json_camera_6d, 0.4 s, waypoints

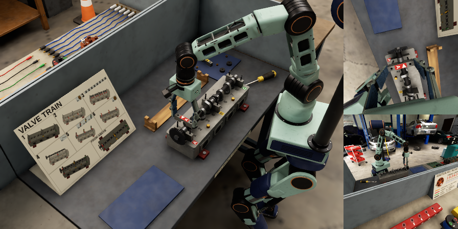R 48 9 1304, 1 70 72, -79 -43 43, 83. Base. Camera 1140, 0 -70 -72
{"arm": {"position": [0.048, 0.009, 1.304], "rotation": [-0.607, 0.575, -0.548, -0.794, -0.431, 0.428], "gripper": 0.083}, "base": [0.000, 0.000, 0.000]}

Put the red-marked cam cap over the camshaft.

{"arm": {"position": [0.046, 0.017, 1.309], "rotation": [-0.600, 0.579, -0.552, -0.800, -0.426, 0.423], "gripper": 0.074}, "base": [0.000, 0.000, 0.000]}
